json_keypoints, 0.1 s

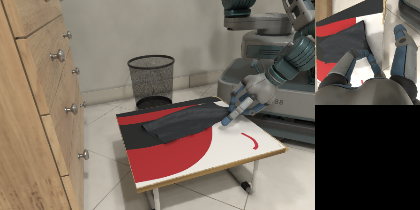R 125 428 238, 62 -5 -79, -78 7 -62, 0, tips 0 -7 159, 97 0 156, 0 9 159, -98 0 156. Camera 13 1151 609, 45 -78 -44, -88 -47 -6
{"arm": {"points": [50.9, 433.9, 332.3, 132.7, 426.8, 244.2, 117.0, 428.3, 231.8], "thumb": [0.0, -7.2, 158.9], "index": [97.0, 0.0, 155.7], "middle": [0.0, 9.3, 159.3], "ring": [-97.6, 0.0, 155.5]}}

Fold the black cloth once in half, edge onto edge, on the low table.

{"arm": {"points": [49.5, 434.9, 334.2, 131.2, 427.9, 246.0, 115.5, 429.4, 233.7], "thumb": [0.0, 1.6, 153.1], "index": [100.6, 0.0, 154.2], "middle": [0.0, -4.1, 151.2], "ring": [-100.9, 0.0, 154.1]}}
